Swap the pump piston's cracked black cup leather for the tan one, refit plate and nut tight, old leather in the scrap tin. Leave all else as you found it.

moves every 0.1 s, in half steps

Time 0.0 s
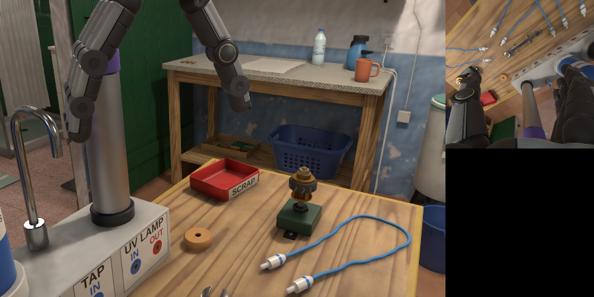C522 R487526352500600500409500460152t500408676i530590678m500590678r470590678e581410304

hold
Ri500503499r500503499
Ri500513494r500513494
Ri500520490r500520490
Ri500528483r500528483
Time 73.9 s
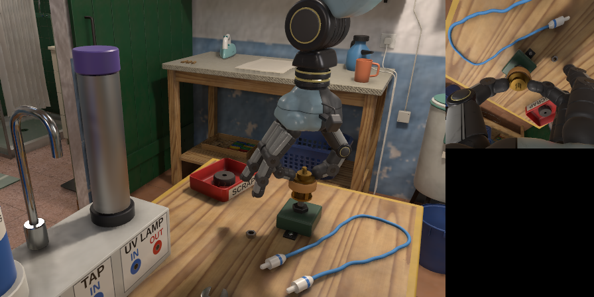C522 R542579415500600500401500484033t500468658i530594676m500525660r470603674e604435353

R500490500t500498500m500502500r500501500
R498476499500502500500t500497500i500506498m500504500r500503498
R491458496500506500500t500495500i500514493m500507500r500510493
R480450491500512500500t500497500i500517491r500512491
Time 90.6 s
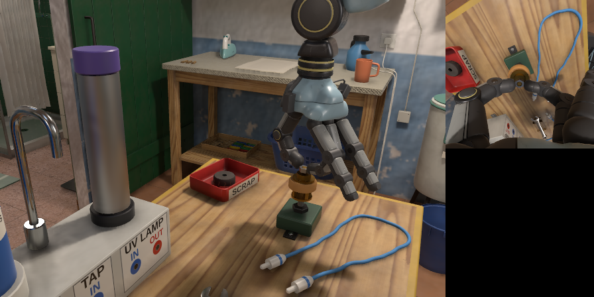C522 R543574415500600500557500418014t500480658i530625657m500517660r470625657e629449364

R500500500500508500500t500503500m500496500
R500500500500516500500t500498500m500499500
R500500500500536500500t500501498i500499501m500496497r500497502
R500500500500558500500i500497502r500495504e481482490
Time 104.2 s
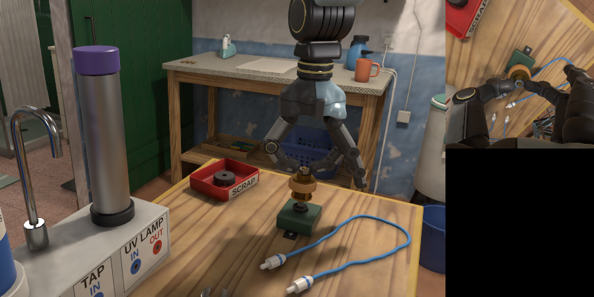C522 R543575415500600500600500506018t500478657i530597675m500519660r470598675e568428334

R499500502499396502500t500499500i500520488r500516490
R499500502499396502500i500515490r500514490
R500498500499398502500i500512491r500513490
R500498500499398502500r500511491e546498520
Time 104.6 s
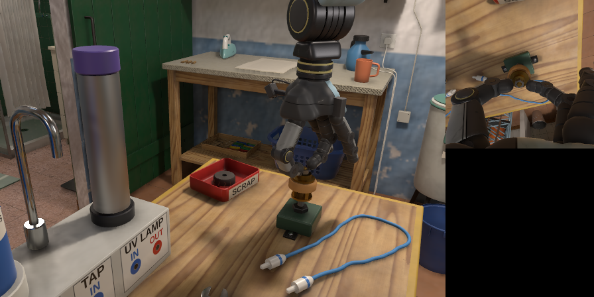C522 R543575415500600500570500571022t500476657i530619662m500522660r470617663e576427338

R500500500499398502500i500505496
R501500503499396502500i500502498
R500500500500396500500r500502499
R498500499500398500500i500501499
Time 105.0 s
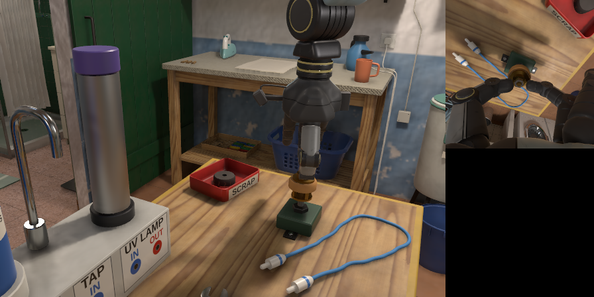C522 R543575415500600500505500600022t500476657i530624658m500522660r470624657e584428342

R498502499499398502500
R500500500499398502500
R500500500499398502500e548508520
R499500497499398502500
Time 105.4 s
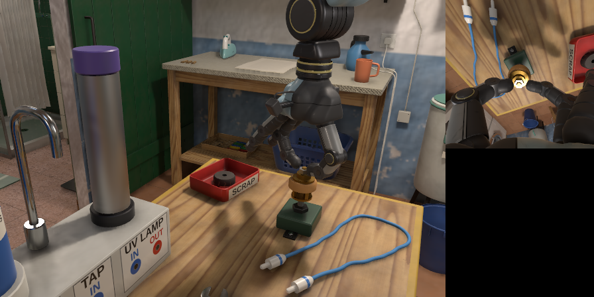C522 R542575415500600500438500578022t500476657i530625657m500522660r470625657e592429345

R500500500500398500500
R502500501500398500500
R501500498499396502500
R501500498499396502500
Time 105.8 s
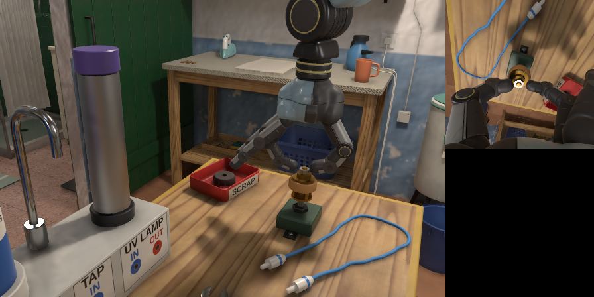C522 R542575415500600500401500517022t500476657i530625657m500522660r470625657e601432349

R500500500499398502500e549518523
R498500499500398500500
R500500500500398500500
R503500499500398500500
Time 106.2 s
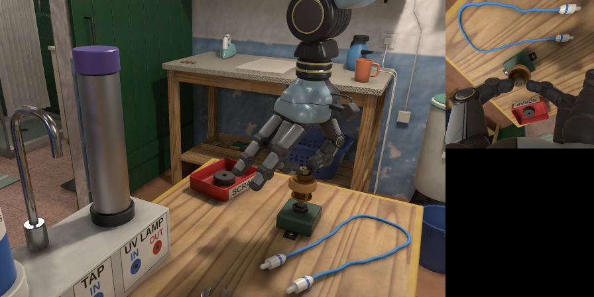C522 R542575415500600500411500455022t500476657i530625657m500522660r470625657e610435354

R503500499499398502500
R502500501499398502500e550530526
R500502500499398502500
R500500500502408501500
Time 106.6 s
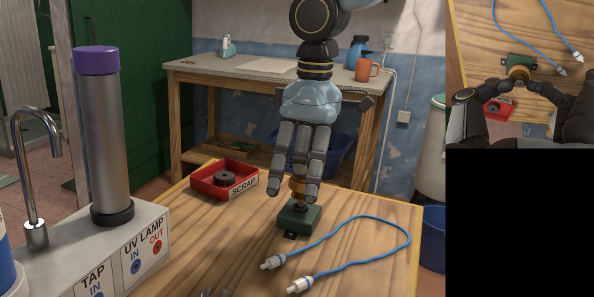C522 R543575415500600500472500404022t500476657i530625657m500522660r470625657e619441359

R500500500502424501500
R501500498500452500500
R500500500500478500500
R500500500
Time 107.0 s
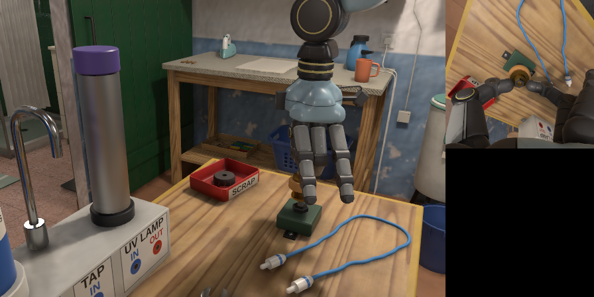C522 R543575415500600500510500400022t500476657i530625657m500522660r470625657e623444361

hold
hold
R500500500498502499500t500502500m500498500
R500500500498504499500t500505500m500495500
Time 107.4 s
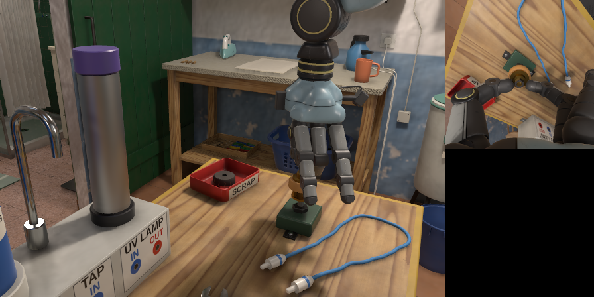C522 R543575415500600500509500400022t500477657i530625657m500522660r470625657e623444361

R500500500500504500500
R500500500500504500500m500495500
R500498500500510500500t500503500m500495500
R500500500500520500500t500498500m500495500
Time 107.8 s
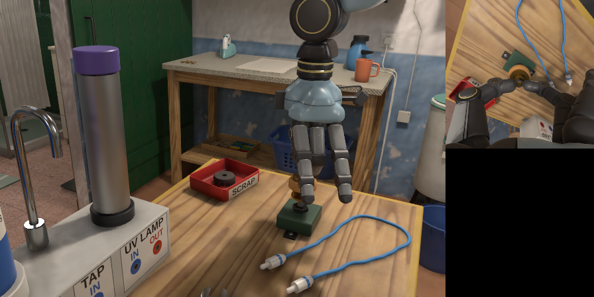C522 R543575415500600500507500400013t500481657i530625657m500517660r470625657e623444361

R500500500500542500500t500499500m500499500e488490493
R500500500500564500500t500501499i500497502m500496497r500498502
R499500502500584500500t500504499i500495504m500495498r500496503
R497500501500594500500t500503499i500495504m500495498
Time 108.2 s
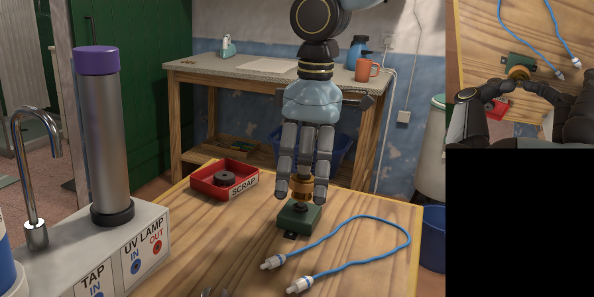C522 R543575415500600500465500406012t500481657i530622659m500516660r470623659e618440358

R497500501500600500500i500497503r500497502
R500502500500602500500i500497503m500495497r500497503
R500500500499600497500t500503499i500497503m500494497r500496503
R500500500499598497500t500504499i500496503m500493497r500495504e461484484
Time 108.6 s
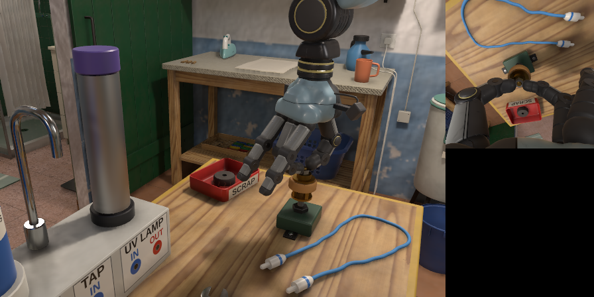C522 R542575415500600500412500452011t500481657i530618662m500515660r470619662e609435353

R499502502500596500500t500504498r500498502
R500502500500594500500t500505498m500492496r500497502
R500502500500590500500i500498502m500491496
R500502500501588498500t500506497i500497502m500490495r500499501
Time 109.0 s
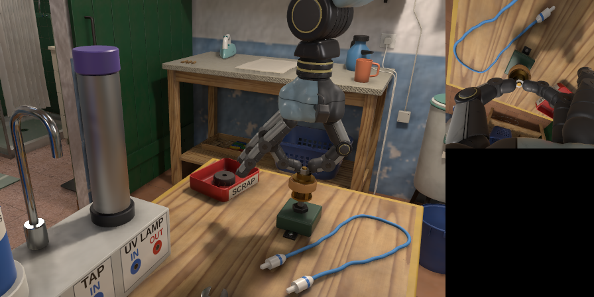C522 R542575415500600500401500516011t500481658i530615665m500515660r470614666e602432350

R500500500501586498500i500497502m500489495r500498501
R500502500498584499500t500507497i500500499r500497502
R500502500500582500500t500507496i500498501m500488494r500499501
R500502500500580500500t500508496i500497502m500487493r500497502
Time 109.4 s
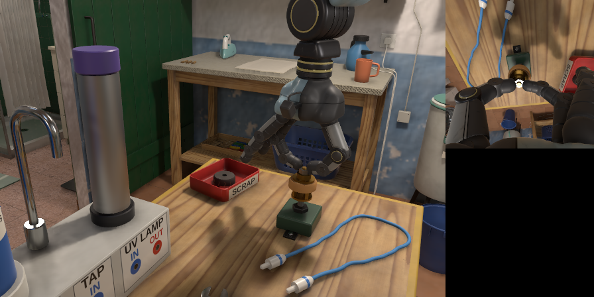C522 R542575415499600500428500569010t500481658i530613666m500515660r470613667e594430346

R500502500501576498500r500498501
R500500500501574498500t500509496i500497502m500486493r500500499
R501500498501572498500t500509495i500497502m500485492r500498501
R501502498500570500500r500496502e480496491
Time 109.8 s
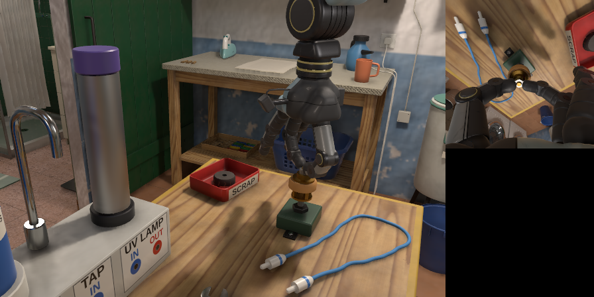C522 R542575415500600500473500596010t500482658i530609669m500514660r470611667e587428343

R501502498500568500500t500510495i500497502m500484491r500495503
R501502498500566500500
R501502498501562498500t500510494i500497501m500483490r500497502
R501502498500560500500t500511493i500498501m500482489
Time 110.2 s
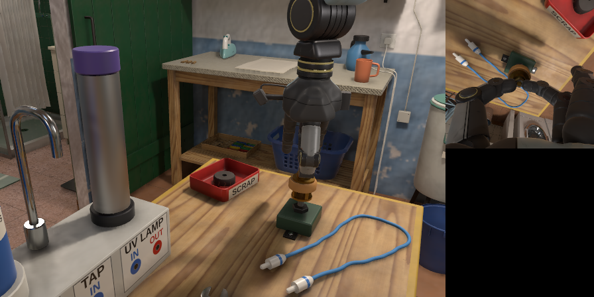C522 R543575415500600500519500598009t500482658i530606671m500515660r470606670e583427341

R501502498500558500500
R501502498500556500500t500512493i500498501m500480488r500498501
R501502498499554497500r500497501
R501502498499552497500i500497502m500479487r500497502
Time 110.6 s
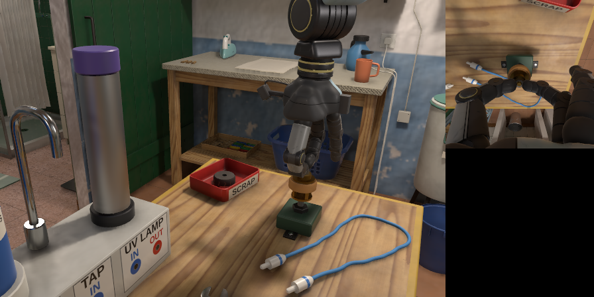C522 R543575415500600500556500583009t500482658i530603672m500515660r470603672e578427339

R501502498500550500500t500513492i500497502m500478487r500498501
R501502498500548500500m500478486r500498501
R501502498500544500500
R501502498501540498500t500514491i500497501m500477485r500498501
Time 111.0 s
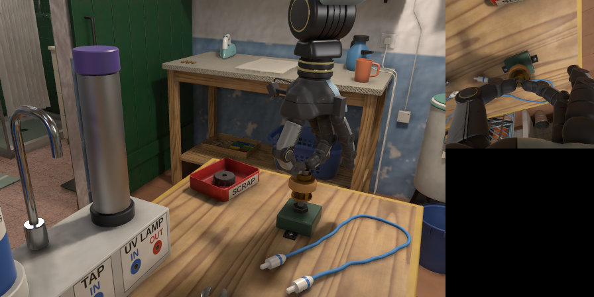C522 R543575415499600499581501559009t500482658i530601674m500515660r470600673e575427337

R501502498501528498500t500515491m500476485r500497501
hold
Rt500516490i500498501m500475483r500497502
hold
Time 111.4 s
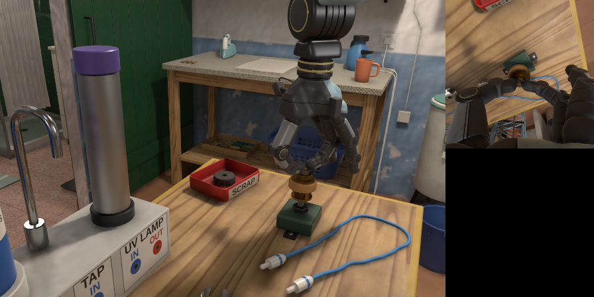C522 R543575415500600500588500548009t500482658i530597675m500515660r470597675e573427336

Ri500497501m500474483r500498501
R501502498500506500500
R501502498500522500500
R501504498500536500500
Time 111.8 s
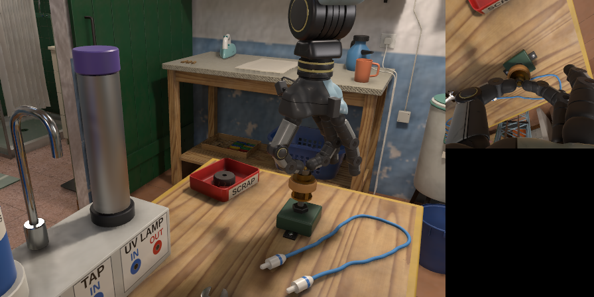C522 R543575415500600500592500539009t500482658i530595676m500515660r470595676e572427336

R501504498500542500500e490502498
R501504498500542500500
R501504498500540500500
R501506498498538499500
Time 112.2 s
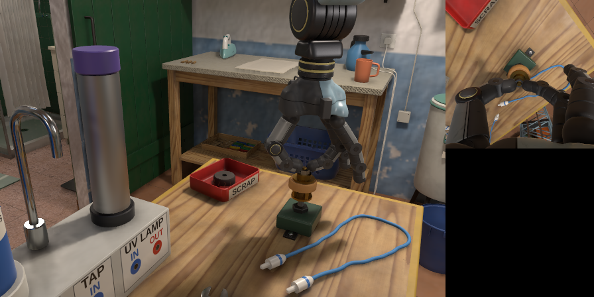C522 R543575415499600500599501511009t500482658i530595676m500515660r470595676e570427335

R501506498498538499500
R501506498501536498500
R501506498501534498500
R501506498500532500500
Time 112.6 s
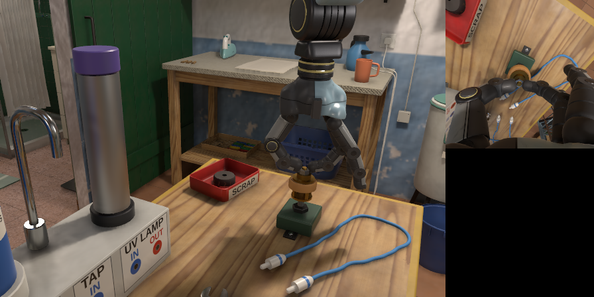C522 R543575415500600500599500486009t500482658i530595676m500515660r470595676e567428333

R501506498498532499500
R501504498498530499500
R501506498498528499500
R501506498500528500500
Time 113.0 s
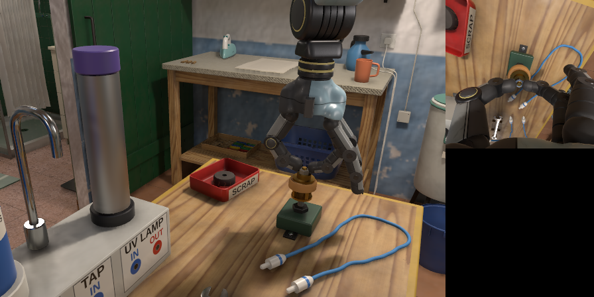C522 R543575415499600500594501467010t500482658i530595676m500515660r470595676e564428333

R501506498501528498500
R501506498501526498500
R501506498500524500500
R501506498498522499500
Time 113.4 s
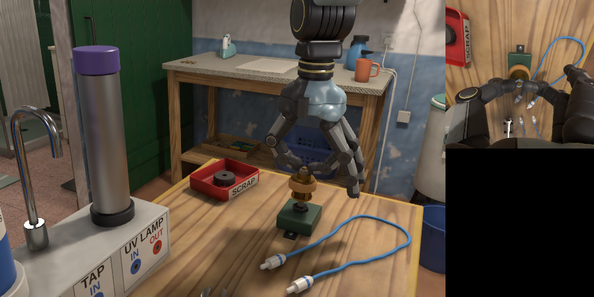C522 R543575415499600500587501451010t500482658i530595676m500515660r470595676e562428331

R501506498498522499500
R500504500500520500500
R501502498500514500500
R500500500500510500500
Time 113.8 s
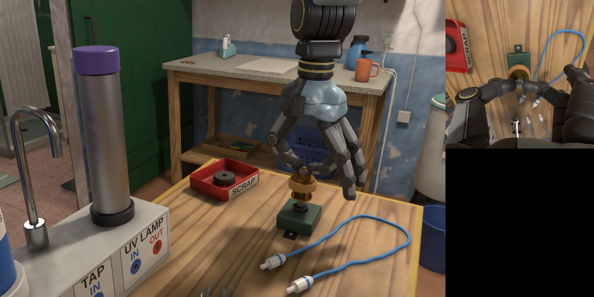C522 R543575415500600500581500442010t500481658i530595676m500515661r470595676e561428331

R500500500
R500498500500504500500
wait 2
Rt500510494m500484491
Rt500501499m500498499
Rt500499500m500501500
R500498500500500500500t500499500
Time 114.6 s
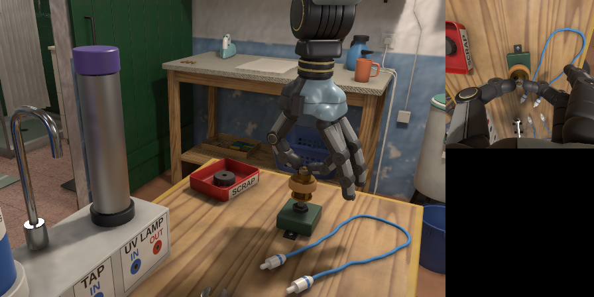C522 R543575415500600500580500440011t500481658i530595676m500515661r470595676e560428330

R501488498t500498500m500501500
R501476498500498500500t500497500i500505498m500503500r500505498
R500456500500486500500t500495500i500517491m500506500r500515492
R499440502500468500500t500493499i500520489m500508499r500517491
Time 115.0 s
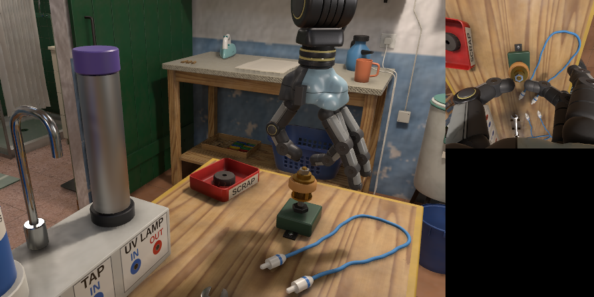C522 R543568415500600500584500446018t500478658i530605671m500519661r470604671e562426328

R501424503500438500500t500491500i500519488m500510499r500516490
R502418501498416499500t500489501i500513491m500511499r500515489
R501422503498412499500t500488501i500509493m500511500r500511491
R499436502497426501500t500488506i500506495m500511506r500508493
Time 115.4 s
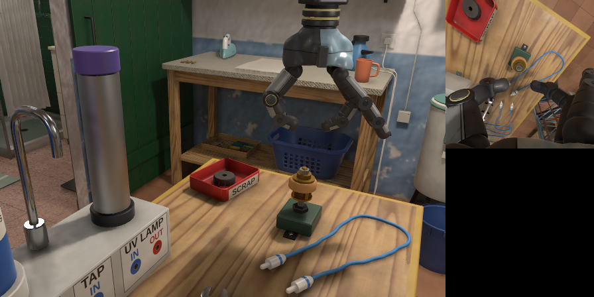C522 R543553415500600500600500497043t500466659i530622660m500532660r470621659e570420323

R500454500499452502500t500491507m500510509
R502468501500476500500
R500484500500492500500i500501499r500501499
hold
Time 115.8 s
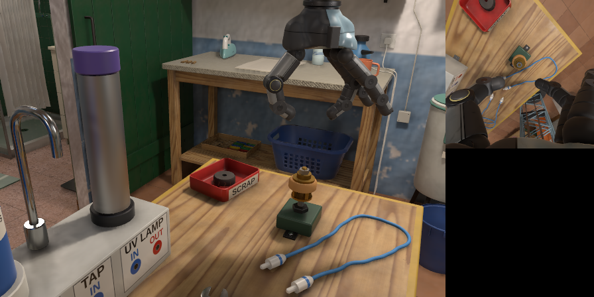C522 R543547415500600500599500514059t500459666i530624657m500541669r470624657e574418321

hold
hold
hold
Rt500499500
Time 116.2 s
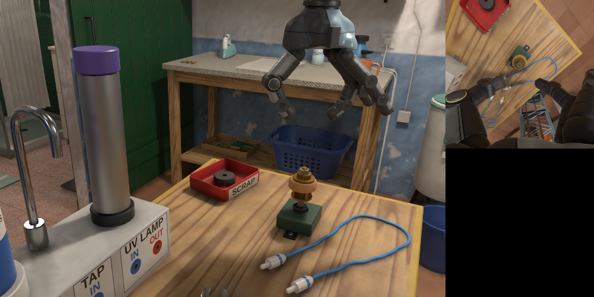C522 R543547415500600500599500514059t500459666i530625657m500541669r470624657e574418321

hold
Rt500499501
hold
hold
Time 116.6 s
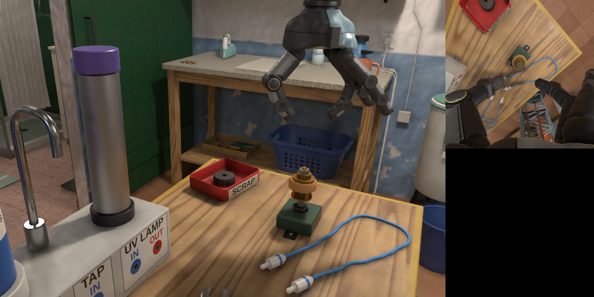C522 R543547415500600500599500514060t500457667i530625657m500541669r470624657e574418321

hold
hold
hold
hold
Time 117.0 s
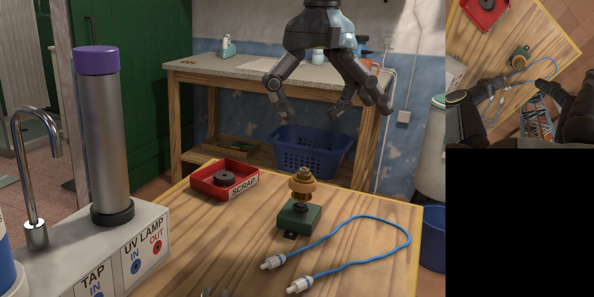C522 R543547415500600500599500514060t500457667i530625657m500541669r470624657e574418321

done
